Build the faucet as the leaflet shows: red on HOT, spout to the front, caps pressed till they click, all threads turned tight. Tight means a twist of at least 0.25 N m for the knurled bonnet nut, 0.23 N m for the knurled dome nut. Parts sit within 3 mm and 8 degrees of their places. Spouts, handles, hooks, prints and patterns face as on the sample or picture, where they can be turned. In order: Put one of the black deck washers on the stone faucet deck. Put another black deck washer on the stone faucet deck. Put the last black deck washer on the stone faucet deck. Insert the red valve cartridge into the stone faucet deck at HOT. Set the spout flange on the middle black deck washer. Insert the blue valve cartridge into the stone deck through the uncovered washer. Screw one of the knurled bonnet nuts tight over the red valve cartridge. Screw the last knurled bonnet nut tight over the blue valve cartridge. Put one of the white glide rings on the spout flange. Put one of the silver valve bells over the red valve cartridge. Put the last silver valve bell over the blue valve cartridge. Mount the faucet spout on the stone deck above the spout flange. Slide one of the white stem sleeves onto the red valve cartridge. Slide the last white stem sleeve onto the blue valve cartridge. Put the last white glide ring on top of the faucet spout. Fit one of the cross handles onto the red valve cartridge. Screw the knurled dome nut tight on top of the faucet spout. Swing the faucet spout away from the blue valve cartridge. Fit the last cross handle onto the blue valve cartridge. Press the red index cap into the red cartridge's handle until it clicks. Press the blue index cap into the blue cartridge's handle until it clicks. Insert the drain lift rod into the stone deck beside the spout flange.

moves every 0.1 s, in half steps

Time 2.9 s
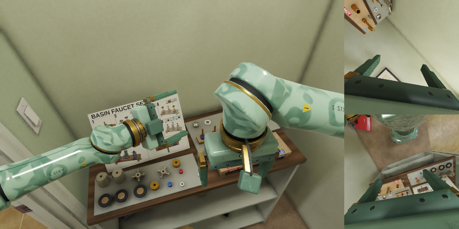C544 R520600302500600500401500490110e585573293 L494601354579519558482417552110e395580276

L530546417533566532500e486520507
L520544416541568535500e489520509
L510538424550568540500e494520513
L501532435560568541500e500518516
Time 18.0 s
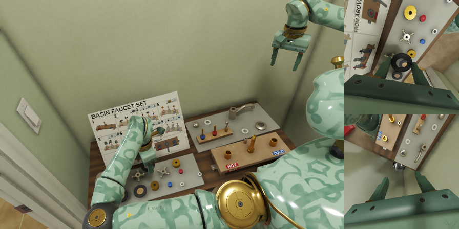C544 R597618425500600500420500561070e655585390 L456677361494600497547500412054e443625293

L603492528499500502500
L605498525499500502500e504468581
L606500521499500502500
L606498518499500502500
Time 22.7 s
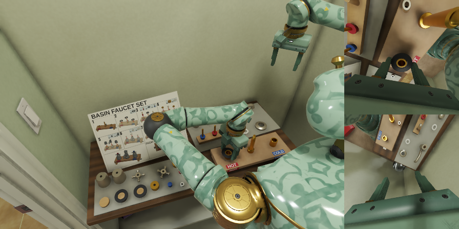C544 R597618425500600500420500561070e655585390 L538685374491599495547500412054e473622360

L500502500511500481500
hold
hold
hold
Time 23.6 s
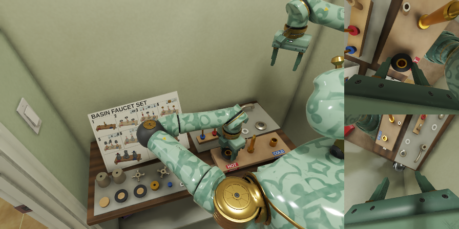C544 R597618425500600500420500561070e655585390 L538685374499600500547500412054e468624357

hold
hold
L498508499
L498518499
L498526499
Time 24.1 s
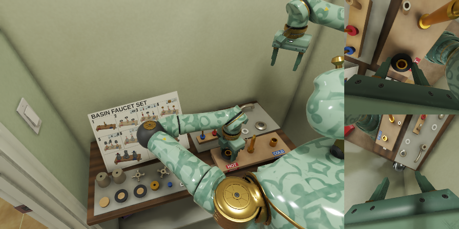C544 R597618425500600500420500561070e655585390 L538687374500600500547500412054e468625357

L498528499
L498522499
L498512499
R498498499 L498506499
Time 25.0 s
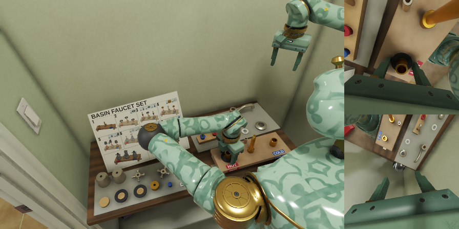C544 R597618425500600500420500561070e655585390 L538692373500600499547500411065e468628357

hold
hold
L498500499
L498494499500500500500
L500488500
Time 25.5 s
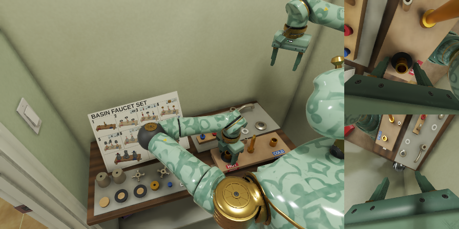C544 R597618425500600500420500561070e655585390 L538692373499600499546500411065e468628357

L500484500
L493484499501498498500
L477486502503496497500
L454482505502492494500
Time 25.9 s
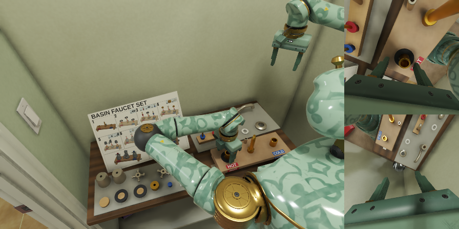C544 R597618425500600500420500561070e655585390 L534688374501600501548500412065e466626354

L430474508505488491500
L411472508506484490500
L400478508508484488500
L394486506508484488500
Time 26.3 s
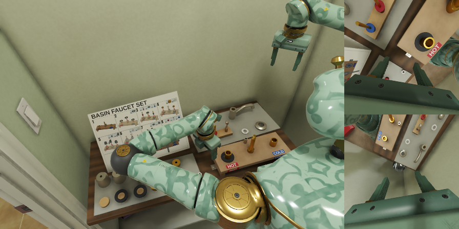C544 R597618425500600500420500561070e655585390 L515683376509599506558500419065e451625334

L394494503509482489500
L394498498509482489505
L392500493508482491500
L391500488509482492500
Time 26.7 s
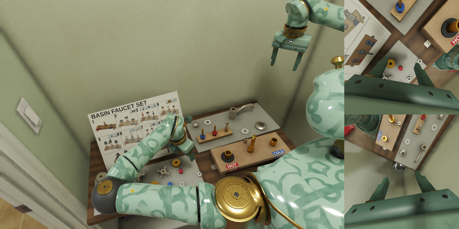C544 R597618425500600500420500561070e655585390 L491682375516598515568500427070e444627309

L394500482511482491500
L396500476511482491500
L396500470511482491500
L400500463511482491500
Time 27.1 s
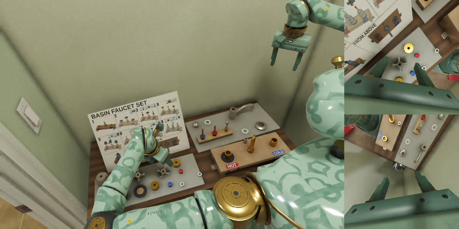C544 R597618425500600500420500561070e655585390 L471683370520595524576500436070e444628287

L402498457512482492500e517506417
L405498454511482494500e520512425
L407500448512482492500
L408504444512484492500
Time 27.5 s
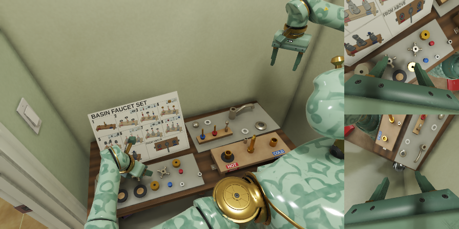C544 R597618425500600500420500561070e655585390 L448683359523590537585500448070e449629269

L411508441511484494500
L415516442511482494500e524512454
L422524443512482495500e523514459
L436524452511486496500e518514470
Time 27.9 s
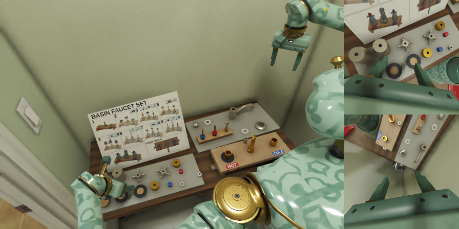C544 R596618425500600500420500561070e655585390 L430686347521585548591500459070e454631259

L455520466507490498500
L475516481503494500500
L490510494
L500512497
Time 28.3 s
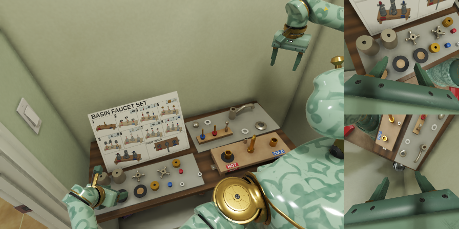C544 R597618425500600500420500561070e655585390 L425690343520584550593500462070e456632257

L501516498
L502514501
L502510501
L500504500
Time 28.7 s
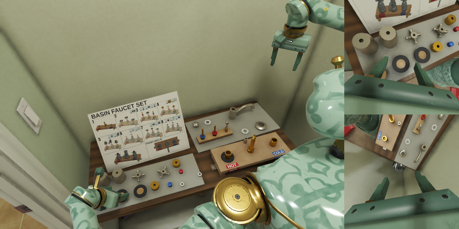C544 R596618425500600500420500561070e655585390 L425693343520584550593500462070e456633257

L501502498
L501502498
hold
L500500500
L500500500
hold
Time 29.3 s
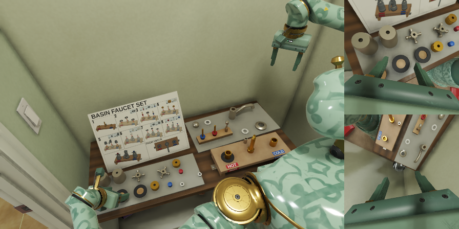C544 R597618425500600500420500561070e655585390 L425693343520584550593500462070e456633257

hold
L503504503
L503512505
L505522507
L503528505
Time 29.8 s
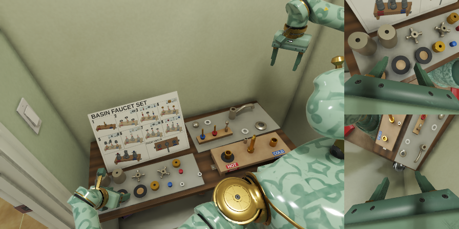C544 R597618425500600500420500561070e655585390 L426696344520584550592500462070e455633258

L502524501
L501514498
L501506498
hold
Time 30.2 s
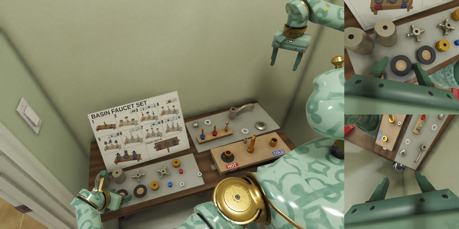C544 R597618425500600500420500561070e655585390 L426700344520584550593500462070e454634259

hold
L500498500500500500478
hold
hold
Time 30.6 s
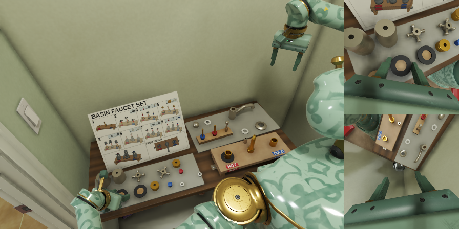C544 R597618425500600500420500561070e655585390 L426700344520584550593501462054e454634259

hold
hold
L501500498500500500494
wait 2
L500490500
L502480501e501506498
L508466509500498500500
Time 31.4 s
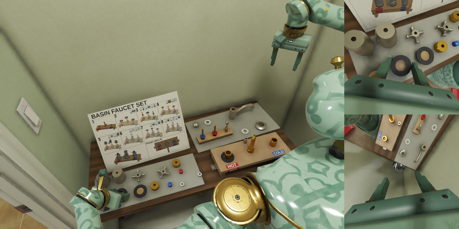C544 R597618425500600500420500561070e655585390 L426697345520584550593500462054e455634259

L518454519501494498500
L537456537500488500500
R501500498 L552466556500482500500
L563474568500478500500
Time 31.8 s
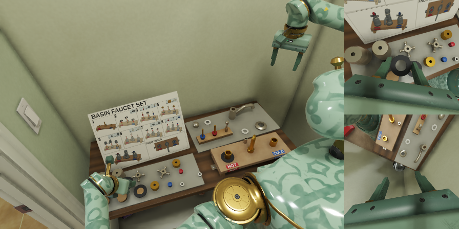C544 R597618424500600500420500561070e655585390 L433690352516584552596500470054e455632259

L567478572500476500500e484496528
L572478573501476498500e481500534
L572478570501476498500e476500548
L573480569500476500500
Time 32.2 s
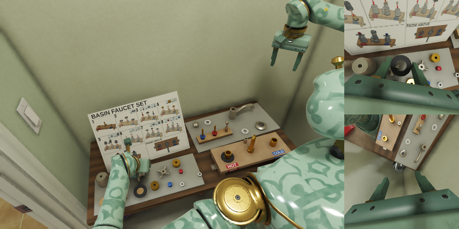C544 R597618424500600500420500561070e655585390 L448685368506584554599500488054e450632267

L574478567500474500500
L578478563501474498500
L582478558501476498500
L583476554501476498500
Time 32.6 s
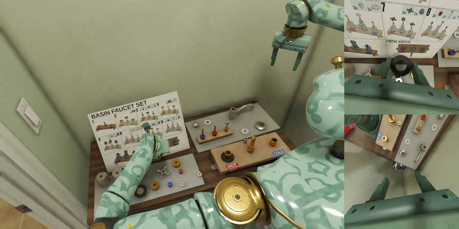C544 R597618425500600500420500561070e655585390 L465681382497584554600500506054e445629284

L586476551500476500500
L590478543500476500500
L592478537500476500500e509474624
L594476529501476498500
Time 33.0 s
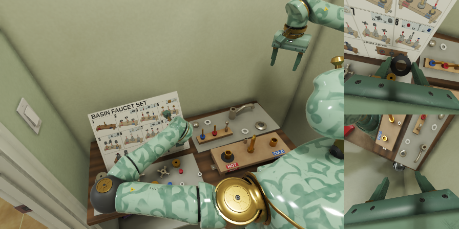C544 R597618425500600500420500561070e655585390 L486675393486584552597500526054e444625309

L595474522501476498500
L597476513500476500500
L600476507500476500500
L601478500500476500500e572460618
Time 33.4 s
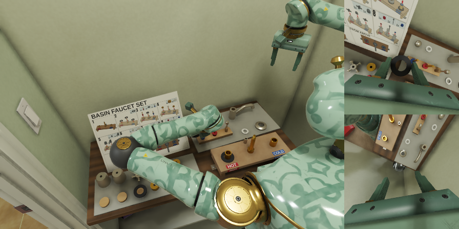C544 R596618425500600500420500561070e655585390 L505671396478584550591500541054e453618336

L600478492500476500500e587458610
L598478485498476499500e592458596
L601478479498478499500e602450584
L599478475498478499500e610454572
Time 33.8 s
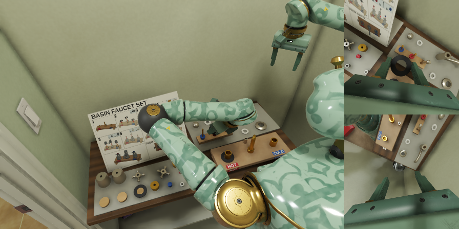C544 R597618425500600500420500561070e655585390 L529666392468584544581500558054e473608358

L597478470500476500500e612470563
Re500500500 L597478468500476500500e616470550
L597480465498476499500e617466536
L595480461498476499500
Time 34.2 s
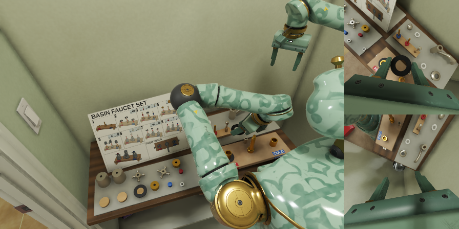C544 R597618425500600500420500561070e655585390 L550661386460584537569501573054e498600369

L594480459501478498500
L588482460501478498500
L581482465498480499500e595480498
L562488472498484499500
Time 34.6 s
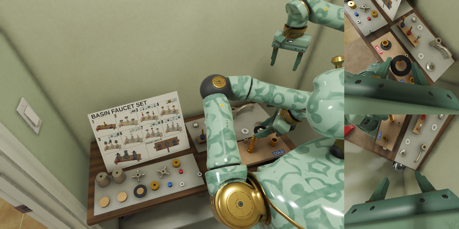C544 R597618425500600500420500561070e655585390 L568657378455584530556501583054e521597371

L540492482500490500500
L516500490
L504506498
L500512500
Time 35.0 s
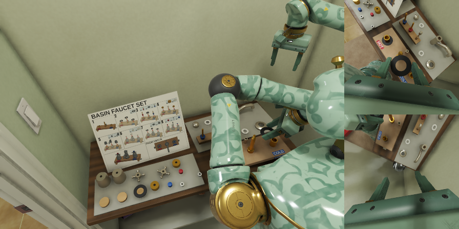C544 R597618425500600500420500561070e655585390 L572658376454584529554500584054e527596371

L500514500
L498512499
L498508499
hold
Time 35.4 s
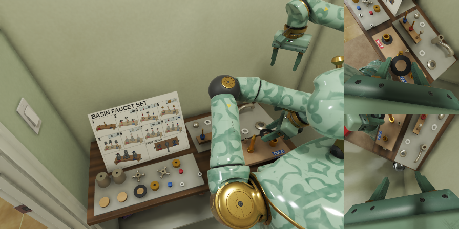C544 R597618425500600500420500561070e655585390 L572660376454584529554500584054e527598372

hold
L501500498
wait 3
L492502503
L483504507
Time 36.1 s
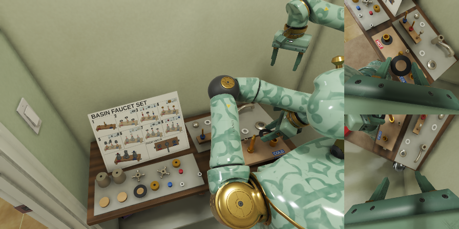C544 R597618425500600500420500561070e655585390 L571661377454584529554500584054e527598372

L471508512
L463512515
L466522515
L472532510500498500500
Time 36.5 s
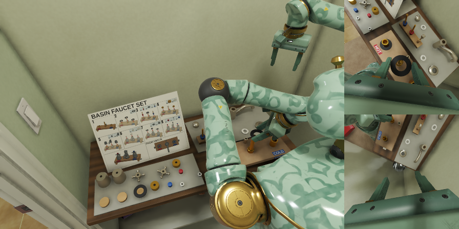C544 R597618425500600500420500561070e655585390 L564664380454584529554500584054e520600373

L483550507
L493564502
L500570500
L501570498
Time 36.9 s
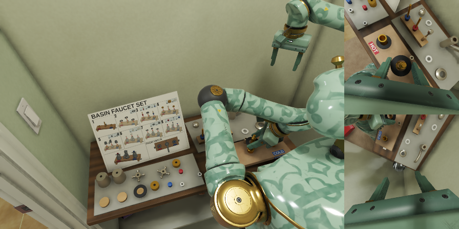C544 R597618425500600500420500561070e655585390 L562679381454584528553501585054e519609375

L501554498
L498536499
L498518499
hold
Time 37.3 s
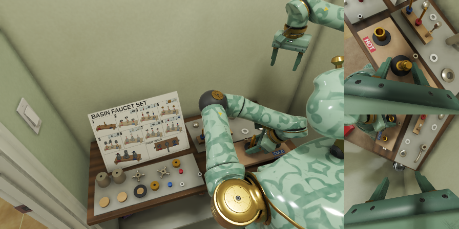C544 R597618425500600500420500561070e655585390 L562686381454584528553500585054e520615377

hold
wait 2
L501504498
L500506500
L500508500
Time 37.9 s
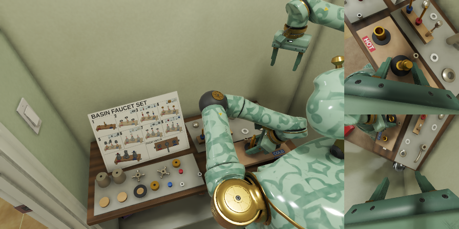C544 R597618425500600500420500561070e655585390 L562687381454584528553500585054e520616377

L500510500
L501510498
L501508498
L501506498
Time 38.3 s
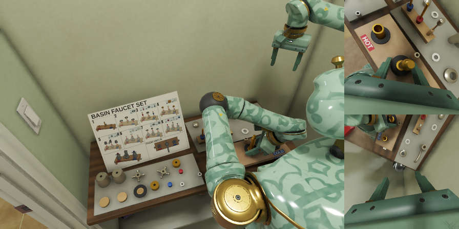C544 R597618425500600500420500561070e655585390 L562689381454584528553500585054e520618377

hold
hold
hold
L498502499
L498508499
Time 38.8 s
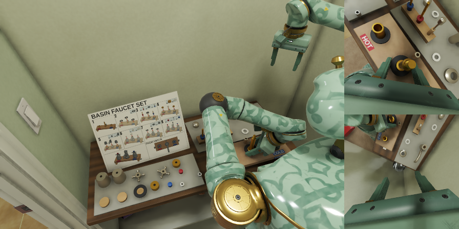C544 R597618425500600500420500561070e655585390 L562690381454584528553500585054e520618377

L500510500
L500510500
hold
hold
hold
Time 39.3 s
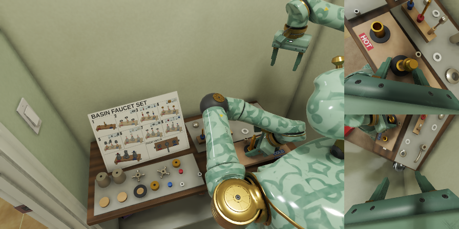C544 R597618424500600500420500561070e655585390 L562691381454584529553500585054e521619377

L500506500500500500511
hold
hold
hold
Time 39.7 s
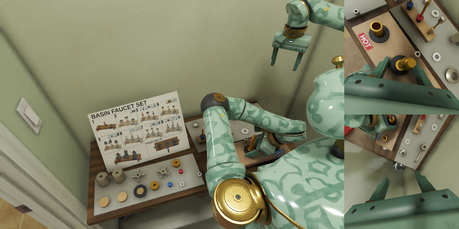C544 R597618425500600500420500561070e655585390 L562691381454584529553500585065e521619377

L498498496
L498486496
L494464498500500497500
L489442501
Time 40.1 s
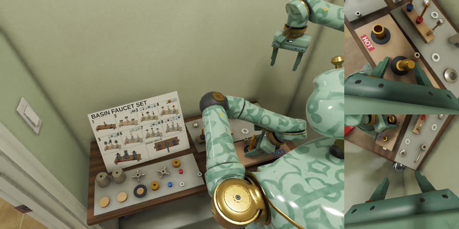C544 R597618425500600500420500561070e655585390 L562689381454584529553500585065e520616377

L469434505498500496500
L447442509497500495500
L426456512494500492500e401480480
L413468515492500491500
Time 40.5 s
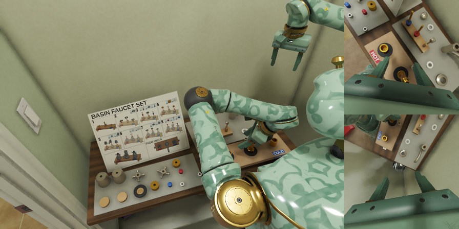C544 R597618425500600500420500561070e655585390 L551675383458587527553500585065e504609373

L405478515494500492500
L402488513494500492500
L400496508492500491500
L400500506492500491500
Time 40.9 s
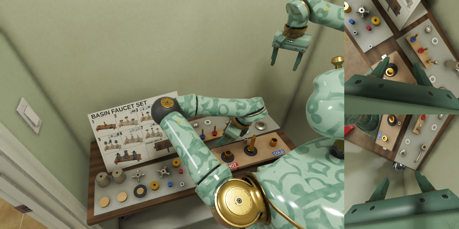C544 R597618425500600500420500561070e655585390 L530672385465591522554500584065e479608362

L399500500495498490505
L400498496495498490500
L400498490494500492500
L400500484494500492500
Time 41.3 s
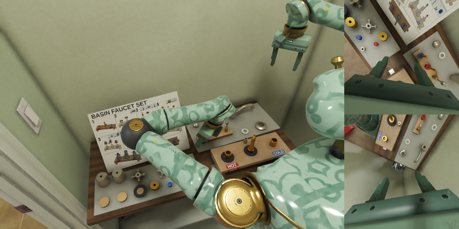C544 R597618425500600500420500561070e655585390 L511672385472594518553500585070e459611344

L402500476492500491500
L404500470492500491500
L407502464495500490500
L409508458495500490500
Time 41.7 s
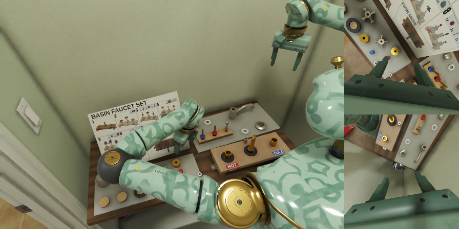C544 R597618425500600500420500561070e655585390 L488672378480597513554499584070e447616320

L413518454492498491500
L417528449492498491500
L420532446492500491500
L422534443492500491500
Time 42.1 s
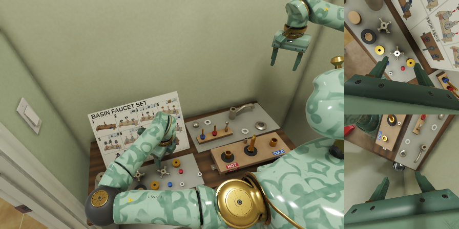C544 R597618425500600500420500561070e655585390 L469678368488599508554499584070e443624298

L425534440494500492500
L428534437494500492500
L430532437492500491500
L433530439494500492500e517524441
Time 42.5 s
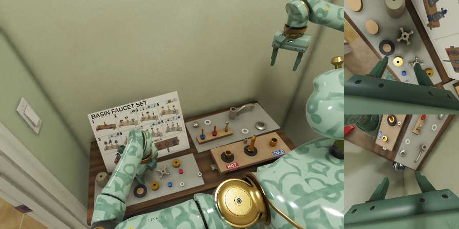C544 R597618425500600500420500561070e655585390 L454685354496600503554500584070e445630281

L445526450495500493500
L464518466495498496500
L480512480497498497500
L492510491
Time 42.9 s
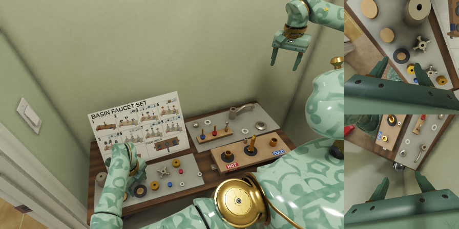C544 R597618425500600500420500561070e655585390 L445690346500600500553500585070e448633273

L498512499
L500516500
L501514498
L501508498
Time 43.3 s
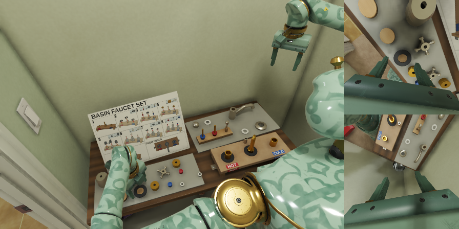C544 R597618425500600500420500561070e655585390 L445693346500600500553500585070e448633273

L502504501
L502504501
hold
hold
